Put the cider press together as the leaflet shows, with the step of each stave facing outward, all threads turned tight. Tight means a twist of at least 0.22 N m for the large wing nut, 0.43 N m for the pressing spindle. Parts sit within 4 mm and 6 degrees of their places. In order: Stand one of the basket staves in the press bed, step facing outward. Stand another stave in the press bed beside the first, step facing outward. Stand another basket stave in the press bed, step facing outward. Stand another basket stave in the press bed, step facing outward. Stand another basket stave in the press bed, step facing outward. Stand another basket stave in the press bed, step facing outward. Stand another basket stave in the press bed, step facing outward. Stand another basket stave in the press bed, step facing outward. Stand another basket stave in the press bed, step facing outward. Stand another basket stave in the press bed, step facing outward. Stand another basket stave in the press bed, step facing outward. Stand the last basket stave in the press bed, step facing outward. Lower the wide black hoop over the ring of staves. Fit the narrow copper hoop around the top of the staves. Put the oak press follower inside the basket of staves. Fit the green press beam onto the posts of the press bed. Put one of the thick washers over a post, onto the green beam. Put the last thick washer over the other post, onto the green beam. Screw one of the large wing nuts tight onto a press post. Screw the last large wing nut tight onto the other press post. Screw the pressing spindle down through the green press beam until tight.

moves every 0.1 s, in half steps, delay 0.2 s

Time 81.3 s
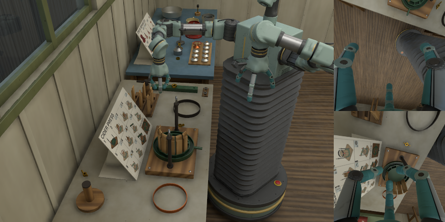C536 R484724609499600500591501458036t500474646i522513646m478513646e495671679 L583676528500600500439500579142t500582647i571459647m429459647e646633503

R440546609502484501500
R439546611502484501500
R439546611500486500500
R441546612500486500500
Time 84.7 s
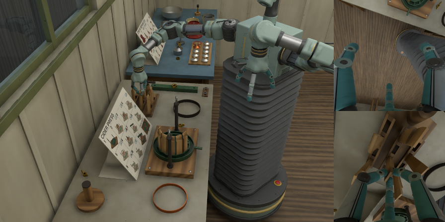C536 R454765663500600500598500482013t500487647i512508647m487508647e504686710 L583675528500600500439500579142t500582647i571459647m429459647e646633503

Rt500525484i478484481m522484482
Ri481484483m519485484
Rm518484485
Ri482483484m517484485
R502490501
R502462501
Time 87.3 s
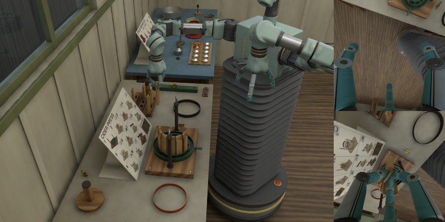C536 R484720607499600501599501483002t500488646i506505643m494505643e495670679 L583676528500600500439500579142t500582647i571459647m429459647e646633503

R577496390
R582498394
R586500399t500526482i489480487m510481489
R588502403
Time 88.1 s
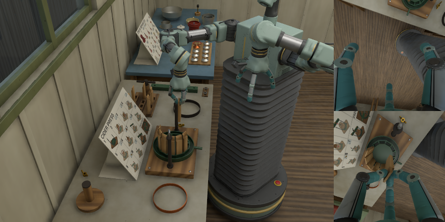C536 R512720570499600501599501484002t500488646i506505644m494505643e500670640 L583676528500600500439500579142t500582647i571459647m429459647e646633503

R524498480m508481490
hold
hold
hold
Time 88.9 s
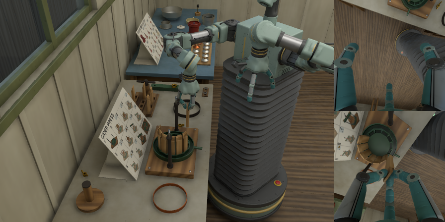C536 R520721561499600500599501485002t500488646i506505644m494505643e505671629 L583676528500600500439500579142t500582647i571459647m429459647e646633503

Rt500528481i491480488
R501498506
hold
hold
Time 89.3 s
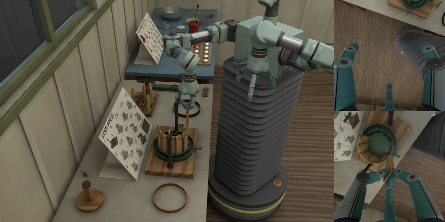C536 R520721562499600500599501485002t500488646i506505644m494505643e505671630 L583676528500600500439500579142t500582647i571459647m429459647e646633503

hold
R500510503
R499528504498502499500
R499554504
R499574504498502499500
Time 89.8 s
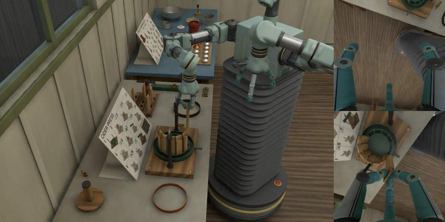C536 R520722562499600500599501485002t500488646i506505644m494505643e504671630 L583676528500600500439500579142t500582647i571459647m429459647e646633503

R500590503
R502598504
R502590504
R502576504
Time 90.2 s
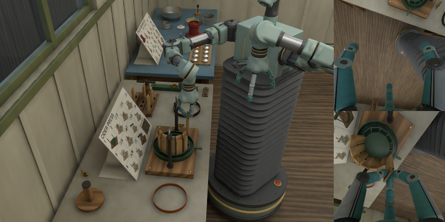C536 R520736562500600500599500484002t500488646i506505644m494505643e504679631 L583676528500600500439500579142t500582647i571459647m429459647e646633503

R500556503
R500544503
R500534503t500528480m507481490
R500532503
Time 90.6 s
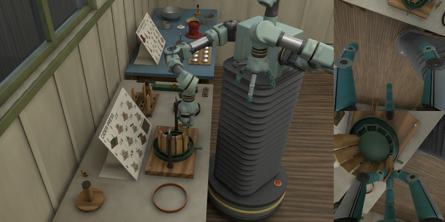C536 R520749562500600499599500484002t500488646i506505644m494505643e505689631 L583676528500600500439500579142t500582647i571459647m429459647e646633503

R500532503
R500532503
R500520503
R500508503
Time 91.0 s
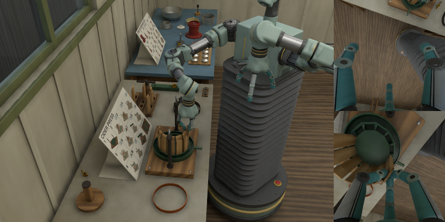C536 R520755562500600499599500484002t500488646i506505644m494505643e506693631 L583676528500600500439500579142t500582647i571459647m429459647e646633503

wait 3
Rt500523486i491487492m508488493
R500500503t500508496i498495498m502495498
Rt500499500i501500500m499500500
R500494503t500498500i502501500m498501500
R502470504t500497500i503501500m497501500
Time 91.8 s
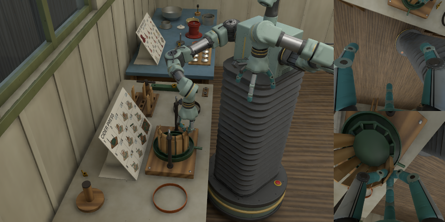C536 R520757562500600499599500484003t500487646i506505644m494505644e507695631 L583676528500600500439500579142t500582647i571459647m429459647e646633503

R499438504t500497500i504502500m496502500e493468500
R492404511t500489500i512506502m487506502e487450505
R480390525t500491500i512506502e479436519
R463390545m490504502
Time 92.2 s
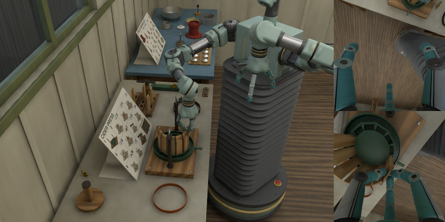C536 R520753562500600499599500484010t500483646i509507644m491507644e506693631 L583676528500600500439500579142t500582647i571459647m429459647e646633503

R448398564i505502501m495502501
R437406576
R431412581
R426426587i501500500
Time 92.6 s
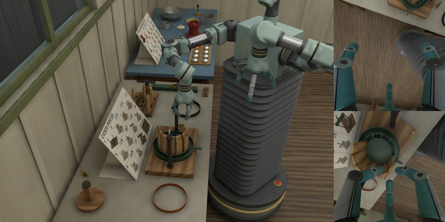C536 R514735568499600499599500484033t500474646i521512646m479512646e501681638 L583676528500600500439500579142t500582647i571459647m429459647e646633503

R422444594
R417470601501502498500
R413490603
R411506601
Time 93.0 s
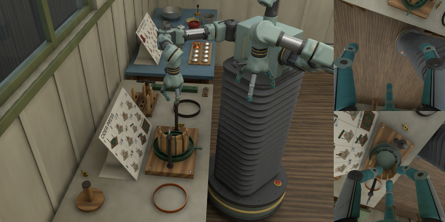C536 R501722583500600499599500484035t500474646i522513646m478513646e496671653 L583676528500600500439500579142t500582647i571459647m429459647e646633503

R411516601502500501500
R414526601
R414530601
R415534599
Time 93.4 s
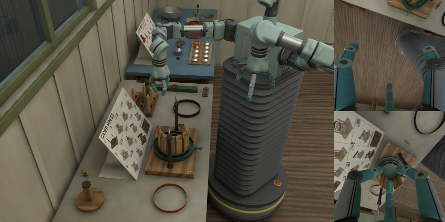C536 R485722600500600499599499483035t500474646i522513646m478513646e494670670 L583676528500600500439500579142t500582647i571459647m429459647e646633503

R415532599
R415534599502502501500
R415532599
R416534598
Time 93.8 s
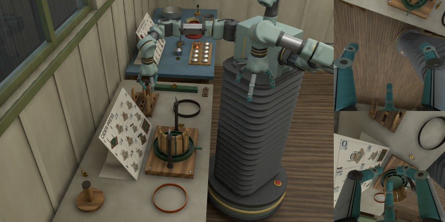C536 R470728618500600500599499483035t500474646i522513646m478513646e495672684 L583676528500600500439500579142t500582647i571459647m429459647e646633503

R416536598
R418542596
R422550594
R427564586
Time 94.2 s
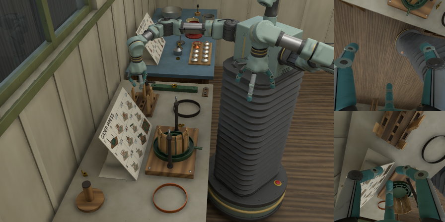C536 R455734635500600500598500482035t500474646i522513646m478513646e497674692 L583675528500600500439500579142t500582647i571459647m429459647e646633503

R437576576
R455588554
R474588533
R490562515
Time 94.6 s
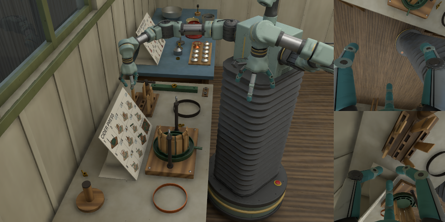C536 R441745651501600500598499482035t500474646i522513646m478513646e497679693 L583675528500600500439500579142t500582647i571459647m429459647e646633503

hold
hold
hold
hold
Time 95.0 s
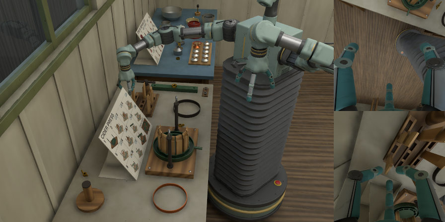C536 R437758655500600500598500482035t500474646i522513646m478513646e497686690 L582676528500600500439500579142t500582647i571459647m429459647e646633503

hold
hold
R504496498
R505496496
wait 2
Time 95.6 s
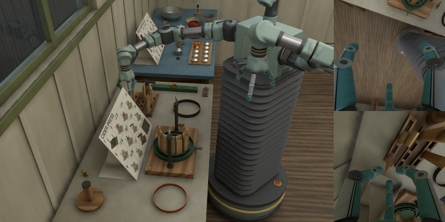C536 R437758655500600500598500482035t500474646i522513646m478513646e497686691 L582675528500600500439500579142t500582647i571459647m429459647e646633503

hold
R504510501t500503500i497498500m503498500
R504526501500502500500t500504500i496498500
R506538499m503498500
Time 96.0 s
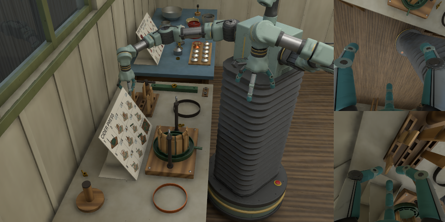C536 R437758655500600500598500482035t500474646i522513646m478513646e497686691 L583675528500600500439500579142t500582647i571459647m429459647e646633503

R504536501t500504500i496498500m504498500
R504524501t500504500i496498500
R504510501t500504500i496498500m504498500
Rt500504500i496498500m504498500
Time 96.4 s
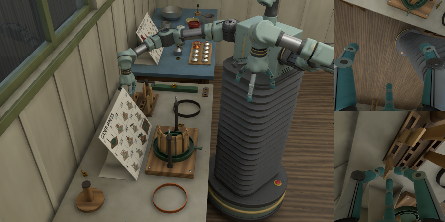C536 R438764655500600500598500482025t500480646i518510646m482510646e497689689 L582676528500600500439500579142t500582647i571459647m429459647e646633503

Rt500504500i496498500m504498500
Rt500504500i496497500m504498500
Rt500504500i496497500m504498500
Rt500502500i496497500m504497500
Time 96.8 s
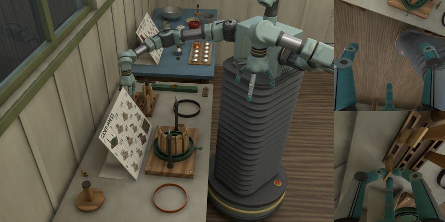C536 R438765655500600500598500481015t500485646i513508647m487508646e498690689 L583675528500600500439500579142t500582647i571459647m429459647e646633503

Rt500499500i500500499m504497500
Rm504497500
Ri501500500m505496500
Rm505496500
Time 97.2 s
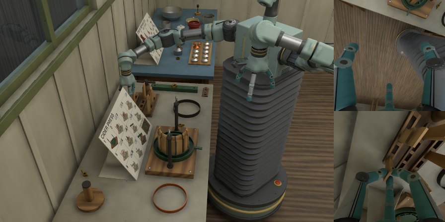C536 R438765655500600500598500482010t500485647i511507647m490506647e498689689 L583675528500600500439500579142t500582647i571459647m429459647e646633503

Rt500510496i490494495m511493493
Rt500519490i478487485m520487483
R502492501t500526484i472484477m526483474
R503464500m525483476
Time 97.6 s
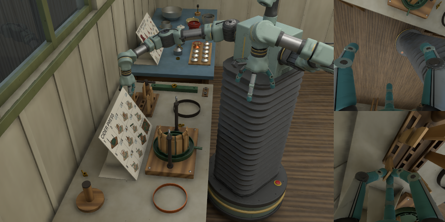C536 R438765655500600500598500482004t500485646i508505645m496504646e498689689 L583675528500600500439500579142t500582647i571459647m429459647e646633503

R503430500
R504394501m526483476
R504378501t500524486
R504368501
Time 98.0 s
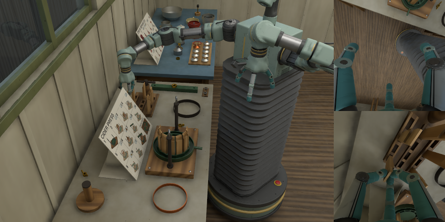C536 R437758654500600500598500482002t500487645i506505644m496504645e497687690 L582676528500600500439500579142t500582647i571459647m429459647e646633503

R506368499
R509368494500498500500t500523486
R519374484500496500500
R538390463500492500500
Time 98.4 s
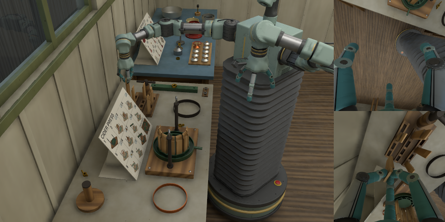C536 R438736655500600500598500481002t500487646i506505644m496505645e497676694 L583675528500600500439500579142t500582647i571459647m429459647e646633503

R560412442500488500500
R579436423501486498500
R587452415501484498500
R591462410501484498500
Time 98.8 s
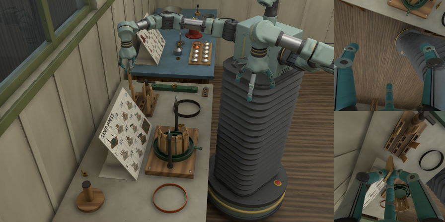C536 R444718648499600500599501487002t500487646i507505644m496505645e498666694 L583675528500600500439500579142t500582647i571459647m429459647e646633503

R592468408500484500500
R593472409498484499500
R592474411498482499500
R592478411498482499500
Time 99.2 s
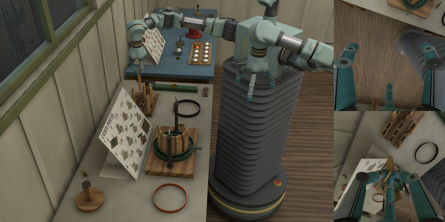C536 R460712632499600501600501496002t500487646i507505644m496505645e497662692 L583676528500600500439500579142t500582647i571459647m429459647e646633503

R592480408500482500500
R593484409501484498500e492500428
R593484409501484498500
R592484408498484499500
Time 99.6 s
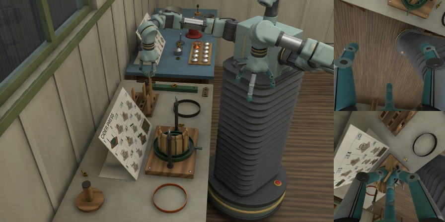C536 R475708615499600500600501507002t500487646i507505644m496505645e496660684 L583675528500600500439500579142t500582647i571459647m429459647e646633503

R592484408498482499500
R593486409498482499500
R592492411500482500500
R591510412500484500500
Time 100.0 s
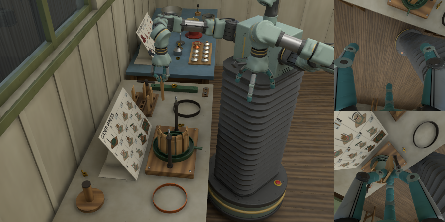C536 R491706599500600500598500517002t500487646i507505644m496505645e495660670 L583676528500600500439500579142t500582647i571459647m429459647e646633503

R587528415500484500500
R586544416498484499500
R580552422498484499500
R568560435498486499500
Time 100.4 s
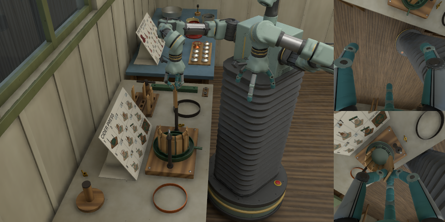C536 R507709583500600501596500527002t500487646i507505644m496505645e497660654 L583676528500600500439500579142t500582647i571459647m429459647e646633503

R549560454500490500500
R527542475
R511520491
R503502500497498500500
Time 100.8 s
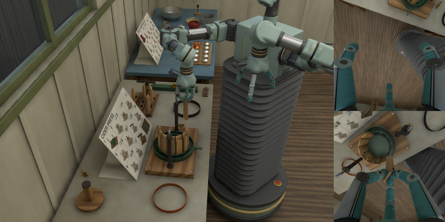C536 R518719572500600501594500535002t500487646i507505644m496505645e500667640 L583676528500600500439500579142t500582647i571459647m429459647e646633503

hold
hold
hold
hold
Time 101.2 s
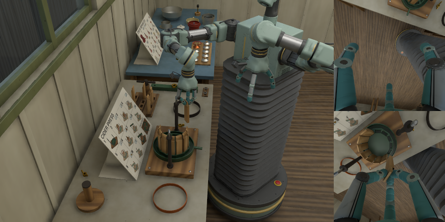C536 R519721571500600500593500536002t500487646i507505644m496505645e501669638 L583676528500600500439500579142t500582647i571459647m429459647e646633503

hold
R501498506
R500498507
R500498507
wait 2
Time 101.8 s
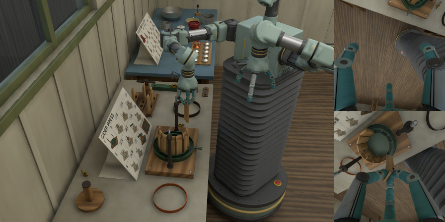C536 R519721571500600500593500536002t500487646i507505644m496505645e501669639 L583676528500600500439500579142t500582647i571459647m429459647e646633503

hold
R500512503502502501500
R500530503500504503500
R500556503500504503500e502546494 Le494500501
R500574503500504503500e502562497
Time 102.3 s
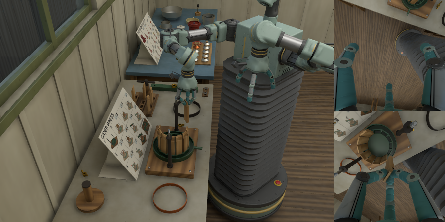C536 R519722571499600500594501535002t500487646i507505644m496505645e501669639 L583676528500600500439500579142t500582647i571459647m429459647e646633503

R500590503e505568493
R502596501
R500590503
R500574503
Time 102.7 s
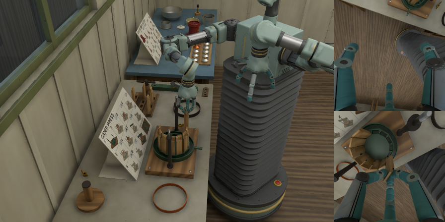C536 R519736571498600501594502533002t500487646i507505644m496505645e501678638 L583676528500600500439500579142t500582647i571459647m429459647e646633503

R500554503
R502544504
R502536504
R500532503
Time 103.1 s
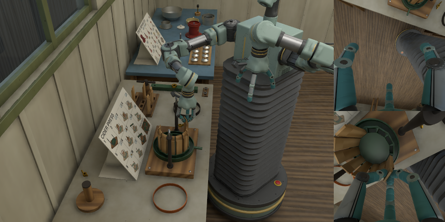C536 R519749571498600501594501533002t500487646i507505644m496505645e502687639 L583676528500600500439500579142t500582647i571459647m429459647e646633503

R500532503
R500530503
R500522503
hold
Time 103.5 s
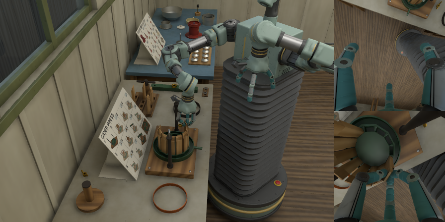C536 R519755571498600501594502533002t500487646i507505644m496505645e502692639 L583676528500600500439500579142t500582647i571459647m429459647e646633503

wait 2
R500500503t500512494i486492491m514490490
Rt500499500i499500500m501500500
Rt500499500i501501500m499501500
R500494503t500498500i502501500m498501500
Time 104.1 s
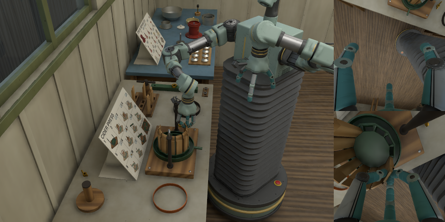C536 R519757571498600501594502533002t500487646i507505644m496505645e503694639 L583676528500600500439500579142t500582647i571459647m429459647e646633503

R500470503t500497499i503501499m497501499
R500440503t500492500i507503500m490505500
R500410507t500488500i512506501m485507500
R497394515500502500500t500492501i511506502
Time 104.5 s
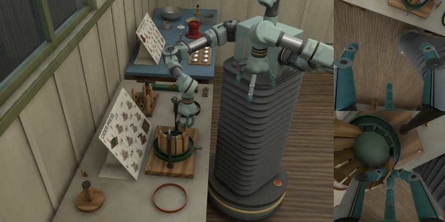C536 R519756571498600501594502533009t500484646i509506645m494506646e503693639 L583676528500600500439500579142t500582647i571459647m429459647e646633503

R489384529500506500500t500497501m491503501
R482384543500512500500i504502501
R473392562500514500500
R466404576501516498500
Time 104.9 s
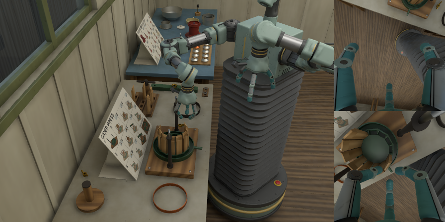C536 R518740573498600501595502532034t500473647i520512646m480513646e500682641 L583676528500600500439500579142t500582647i571459647m429459647e646633503

R456430594501516498500
R451454605501516498500e481482604
R447478614498516499500
R447492617500516500500
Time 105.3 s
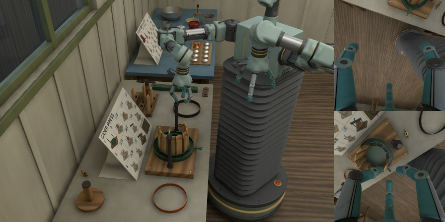C536 R512723585498600501597502523036t500474647i522513646m478513647e496671653 L583676528500600500439500579142t500582647i571459647m429459647e646633503

R446504618500516500500
R447512617501514498500
R448522615501514498500
R451530612501514498500
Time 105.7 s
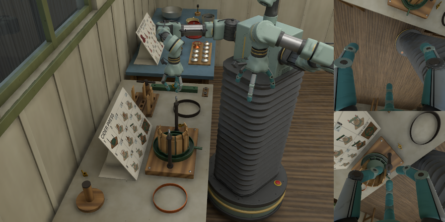C536 R502720605498600500599502514036t500474647i522513646m478513647e494671674 L583676528500600500439500579142t500582647i571459647m429459647e646633503

R452538610500516500500
R450544609500516500500
R451546608500516500500
R451548608500514500500
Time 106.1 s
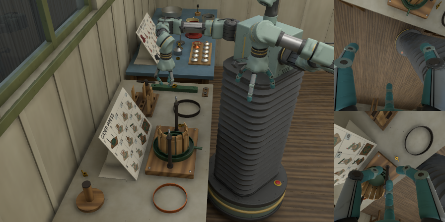C536 R493726625500600500600500505036t500474647i522513646m478513647e497673695 L583675528500600500439500579142t500582647i571459647m429459647e646633503

R452548606500514500500
R451548608500514500500
R452548606500516500500
R452548606502516501500
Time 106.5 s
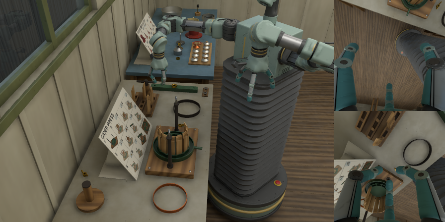C536 R484734644500600500600500495036t500474647i522513646m478513647e504677712 L583675528500600500439500579142t500582647i571459647m429459647e646633503

R454556600502514501500
R458564590500512500500
R470576567499510502500
R483576542
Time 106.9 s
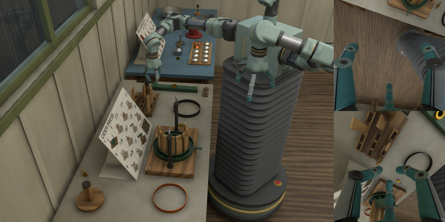C536 R475744662500600501599500486036t500474647i522513646m478513647e510678723 L583675528500600500439500579142t500582647i571459647m429459647e646633503

R495554518
R500526507
hold
hold
